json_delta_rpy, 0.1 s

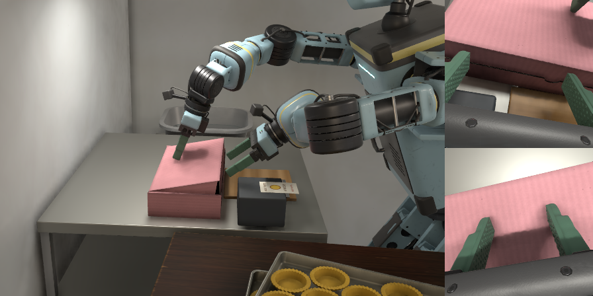R 650 43 89, 35 0 -94, 0 -100 0, 59. L 504 154 105, 79 1 -61, 0 -100 -1, 104. Base. Camera 509 1333 580, 2 -94 -35, -100 -3 3

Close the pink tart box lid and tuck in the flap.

{"right": {"position": {"x": -0.3, "y": 0.0, "z": -1.1}}, "left": {"position": {"x": -0.3, "y": -0.6, "z": 2.9}}}
